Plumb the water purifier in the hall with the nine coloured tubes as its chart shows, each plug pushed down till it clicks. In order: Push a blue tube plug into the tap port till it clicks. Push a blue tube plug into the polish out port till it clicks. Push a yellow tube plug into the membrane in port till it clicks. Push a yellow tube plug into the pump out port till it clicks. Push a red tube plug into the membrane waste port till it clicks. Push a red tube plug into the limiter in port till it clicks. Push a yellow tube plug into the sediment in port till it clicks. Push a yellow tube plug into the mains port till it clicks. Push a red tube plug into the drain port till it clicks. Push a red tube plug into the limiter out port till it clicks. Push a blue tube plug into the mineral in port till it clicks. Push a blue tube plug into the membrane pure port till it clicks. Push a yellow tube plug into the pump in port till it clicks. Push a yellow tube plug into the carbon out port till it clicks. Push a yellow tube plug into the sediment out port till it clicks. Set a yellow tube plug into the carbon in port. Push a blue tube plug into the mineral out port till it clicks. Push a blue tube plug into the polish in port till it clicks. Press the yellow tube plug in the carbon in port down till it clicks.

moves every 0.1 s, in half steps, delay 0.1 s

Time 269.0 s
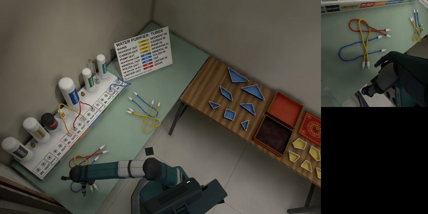C563 R441863302502582443539552577050t515503624i515591625m506544575e517782312

R488534487514532469500
R490550486516530470500
R490562486518530470500
R491564490519526474500
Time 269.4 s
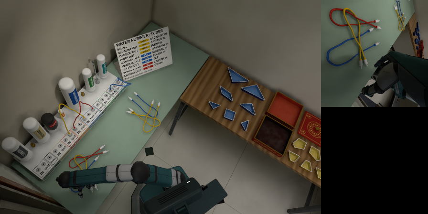C563 R439870300508587451562534570050t515503624i515591625m506544575e506790309

R494542493512516484500
R499514498505506495500
hold
hold
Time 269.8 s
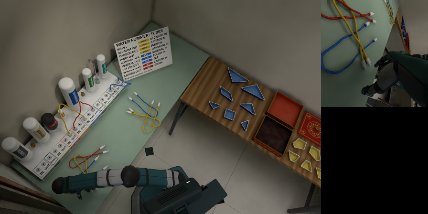C563 R438879298513590458575518564050t515503624i515591625m506544575e497799307

hold
hold
hold
R500506500500502500500
R500514500502504501500
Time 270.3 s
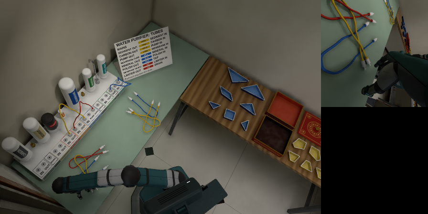C563 R438879299513590458575519564050t515503624i515591625m506544575e497799307

R502516499503504503500
R501516498503504503500
R503516497503504503500
R502516499503504503500
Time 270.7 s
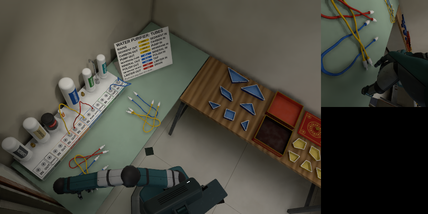C563 R438882299511591460576519562050t515503624i515591625m506544575e497799307

R502514499503504503500
R502516499503504503500
R500520500
R502524501
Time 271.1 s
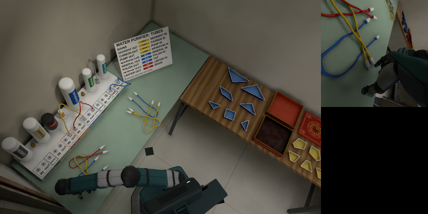C563 R438886298507592461578519560050t515503624i515591625m506544575e498799307

R512516511500502500500
R522506519500504500500
R523500523500504500500
R521500521500504500500
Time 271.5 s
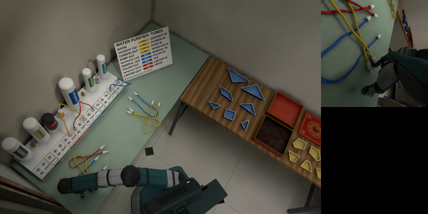C563 R441889300507592461578519559049t515503624i515590625m506544575e498798308

R516500520500504500500
R515496516500504500500
R509486508
R500474500
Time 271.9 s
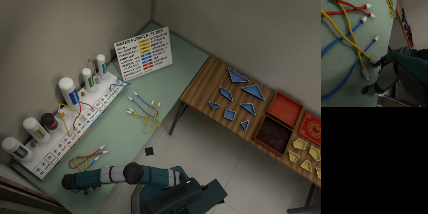C563 R444889305505592461580519556049t515503624i515590625m506544575e501795310

R502468508498498492500
R508470521494494485500
R512478528491494482500
R512482528490494480500
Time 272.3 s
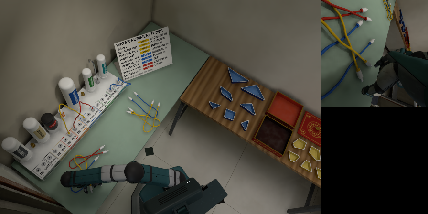C563 R446883307511591459580516557049t515503624i515591625m506544575e501795312

R512490528490494480500
R512498528488496481500
R512502528488496481500
R514506527488496481500
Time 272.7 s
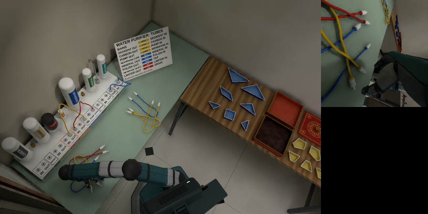C563 R449880313525585453580510559049t515503624i515591625m506544575e498798315

R514510527487498483500
R512512526487498483500
R508510514
hold
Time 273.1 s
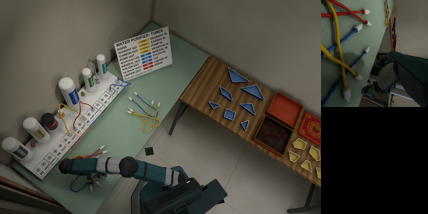C563 R452882318536576446580505560049t515503624i515591625m506544575e494803320

R502500499500500500500
hold
hold
hold
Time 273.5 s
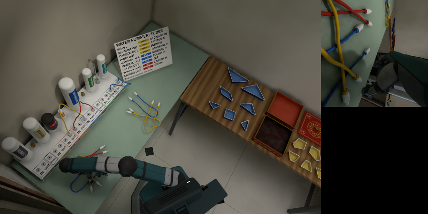C563 R452882319538574445580504560049t515503624i515591625m506544575e494804320

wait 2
R499500498t500504496i500492490
Rt501510489i501487483
R501500498t500512483i501489484
Rt500509486i501491491
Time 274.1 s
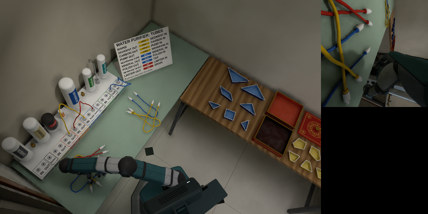C563 R452882319538575445579504561036t516511618i516579613m506544575e493804320

Rt500509492i501491498
R499500498t501509497i501495500
R499500498500498500500t501505499i501495500
R501500498i500496500
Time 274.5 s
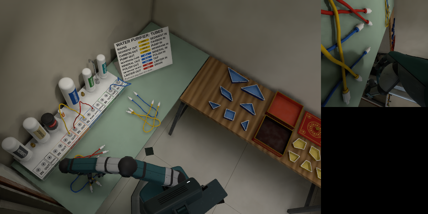C563 R452882318538575445579504561020t517522607i517571608m506544575e494804320

R503500495
R503502495t500501500
R502504493500498500500t500503500
R504506491t500501500
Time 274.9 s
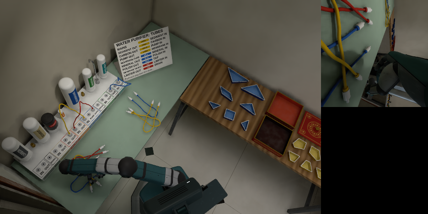C563 R453883317538575446579504561017t517524607i517567608m506544575e494804319

R504508486500496500500t500502499i501497499m501500499
R505510482500496500500t500502500i500499500m501500500
R505512482500494500500t500502499i500497499m500500499
R503512482t500501500i499501500m500499500
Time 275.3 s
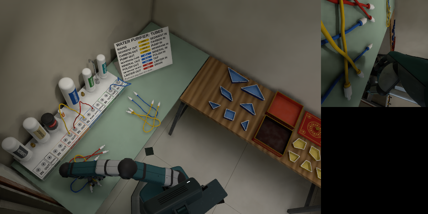C563 R454885313540575447577504564014t517526606i517566608m506544574e494804317

R504512486500496500500i500501500
R504514486500496500500m500500501
R503514489
R502514493500498500500
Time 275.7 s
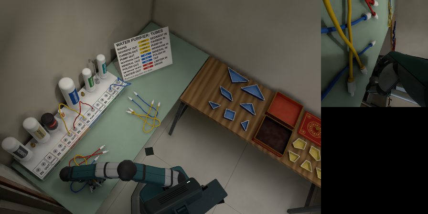C563 R455887311542575448575504566013t517527606i517567608m506543574e493804315

R501514498
R501514498
R501514498
R502516499
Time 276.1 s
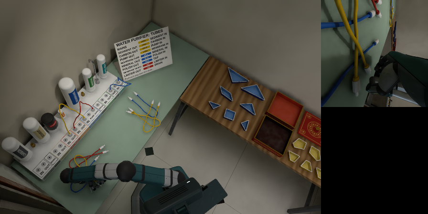C563 R455891310542575448575504567013t517527606i517567608m506544575e492806315

R500518500
R499518502
R491512507
R484504511501502502500
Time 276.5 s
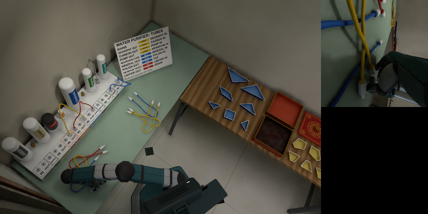C563 R455894310542574448575504566013t517527606i517567608m506544575e491807315

R481502514501504502500
R483502513
R490502509500502500500
R497502503
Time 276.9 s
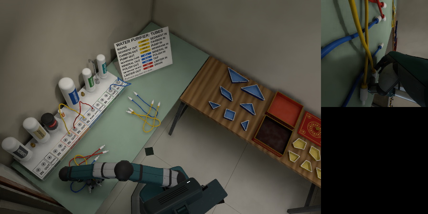C563 R451894313540575447576504565013t517527606i517567608m506544575e489810316

hold
hold
Rt501505500i501495500
hold
hold
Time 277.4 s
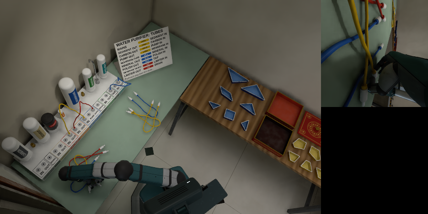C563 R451894313540575447576504565012t517528606i517566608m506544575e489811316

Ri500495500
Rt500501500
Rt500502500i500496500
Rt500502498i501497498m500500499
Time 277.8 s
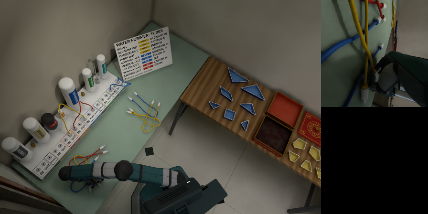C563 R451894313540575447576504565006t518532606i518561607m506544575e489811316

Rt501508495i502492495m500500497
Rt502514492i503486492
R500502500t501512495i502488494m500500497
Rt501512495i502487493m500500497
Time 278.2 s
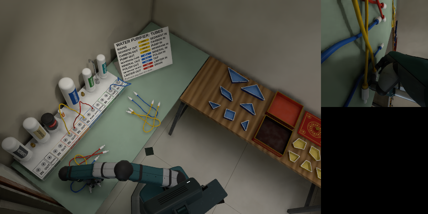C563 R451894313540575448576504565003t518534604i520559607m506544572e489810316

Rm500500497
Rt502515493i502484491m500500497
Rm500500497
hold
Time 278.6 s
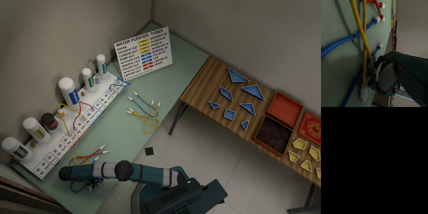C563 R451894313540575448576504564002t518535604i522559607m506544569e489810316

Rm500500497
hold
Rm500500497
hold
